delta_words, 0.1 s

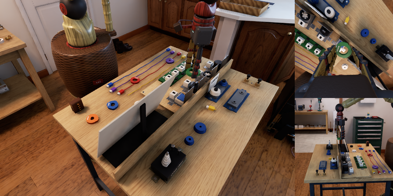R 176 400 594, -1 100 1, 1 1 -100, 52. Base. Camera 612, -1 68 73, 100 1 0

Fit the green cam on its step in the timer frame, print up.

R right 1 down 1 near 44 cw 14 close 12 B500500500
